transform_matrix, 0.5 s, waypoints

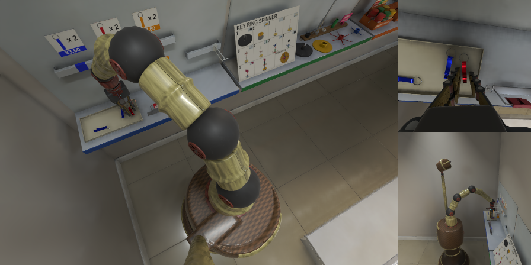R 675 119 32, -1 -5 -100, -4 -100 5, 22. Base. Camera 30 155 825, 35 -28 -89, -61 -79 1
matrix: 0.999 -0.045 -0.006 0.675 -0.045 -0.998 -0.047 0.119 -0.004 0.047 -0.999 0.032; gripper: 0.022
base: 0.000 0.000 0.000

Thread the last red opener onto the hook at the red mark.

matrix: 0.999 -0.047 -0.003 0.675 -0.047 -0.998 -0.047 0.119 -0.001 0.047 -0.999 0.023; gripper: 0.000
base: 0.001 0.000 0.000
